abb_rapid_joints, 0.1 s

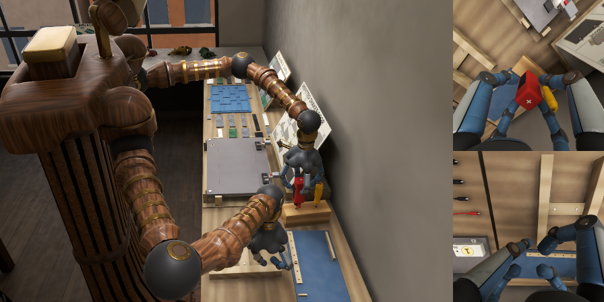R joints 85 91 -109 133 77 -75 14, 453 -413 130, 0 0 -100, 81 58 0, 15, tips 0 0 178, 34 0 132, 0 34 132, -34 0 132. L joints 5 94 -101 81 95 -81 -22, 678 -148 206, 1 1 -100, 14 99 1, 66, tips 0 42 179, 43 0 179, 0 -43 179, -42 0 179. Torso joints 397. Base. Camera 181 -1121 1097, 17 80 -57, 98 -21 -1
T_ROB_R: MoveAbsJ [84.8,91.4,-109.5,132.6,77.4,-74.9,13.6], vmax, fine, tool0;
T_ROB_R: g_MoveTo 14.7;
T_ROB_R: Set_thumb [0.0,0.1,178.5];
T_ROB_R: Set_index [34.3,0.3,132.0];
T_ROB_R: Set_middle [0.2,34.4,131.7];
T_ROB_R: Set_ring [-34.0,0.4,131.9];
T_ROB_L: MoveAbsJ [4.7,93.9,-100.5,81.2,94.6,-80.6,-22.0], vmax, fine, tool0;
T_ROB_L: g_MoveTo 65.5;
T_ROB_L: Set_thumb [0.0,42.4,178.9];
T_ROB_L: Set_index [42.5,-0.4,178.9];
T_ROB_L: Set_middle [-0.3,-42.7,178.9];
T_ROB_L: Set_ring [-42.5,-0.1,178.9];
Set_torso [397.1];
Set_base [0.0,0.0,0.0];

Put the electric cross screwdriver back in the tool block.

T_ROB_R: g_MoveTo 14.8;
T_ROB_R: Set_thumb [0.0,-0.6,179.2];
T_ROB_R: Set_index [34.4,0.3,131.9];
T_ROB_R: Set_middle [0.2,34.2,132.2];
T_ROB_R: Set_ring [-33.8,0.2,132.3];
T_ROB_L: MoveAbsJ [4.7,94.1,-100.3,81.3,94.7,-80.8,-21.9], vmax, fine, tool0;
T_ROB_L: g_MoveTo 65.3;
T_ROB_L: Set_thumb [0.0,42.5,178.9];
T_ROB_L: Set_index [42.7,-0.4,178.8];
T_ROB_L: Set_middle [-0.3,-42.9,178.8];
T_ROB_L: Set_ring [-42.7,0.0,178.5];
